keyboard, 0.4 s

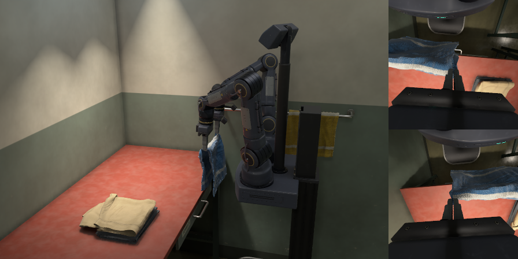R 113 667 1969, -5 100 1, -29 0 -96, 2. L 41 666 1724, -5 100 2, -29 0 -96, 3. Base. Camera 1768, -1 32 95, 100 2 0

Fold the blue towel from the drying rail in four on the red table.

R> x2 L> x3
